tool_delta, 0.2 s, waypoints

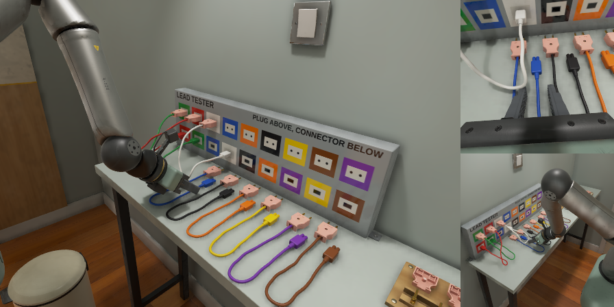R -94 381 624, 53 66 54, 71 0 -70, 35. Camera 403, 2 41 91, 100 -4 0

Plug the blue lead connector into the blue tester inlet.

R517500520500500500500
